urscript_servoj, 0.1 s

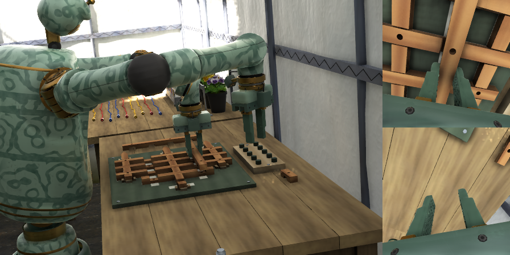R joints 127 65 -113 90 -115 109 -130, 520 -425 155, 0 0 -100, 88 48 0, 37. L joints 103 -2 -101 81 121 -96 12, 474 -75 40, 1 1 -100, 98 -18 1, 21. Torso joints 236. Base. Camera -64 -1702 515, 30 93 -23, 94 -33 -10
servoj([2.2218, 1.1345, -1.9635, 1.5794, -2.0080, 1.9110, -2.2748]) # right
rq_move(169) # right
servoj([1.7986, -0.0370, -1.7559, 1.4167, 2.1068, -1.6736, 0.2027]) # left
rq_move(207) # left
set_torso([0.236])
set_base([0.000, 0.000, 0.0000])

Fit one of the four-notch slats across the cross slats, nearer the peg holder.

servoj([1.7825, -0.0361, -1.7576, 1.4191, 2.0906, -1.6600, 0.2003]) # left
rq_move(255) # left
set_base([0.000, 0.000, -0.0001])
